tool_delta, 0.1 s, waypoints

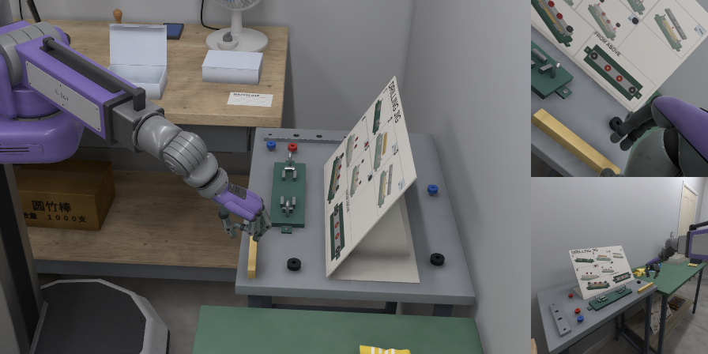R -33 918 1134, -1 100 0, 100 1 -2, 31, tips 16 25 121, 23 71 123, 6 71 122, -9 31 78, -18 32 70. Base. Camera 1844, 1 57 82, 100 -1 0

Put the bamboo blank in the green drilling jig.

R532515531499500501503t500498500i500502500m500501500r500499498l501500499
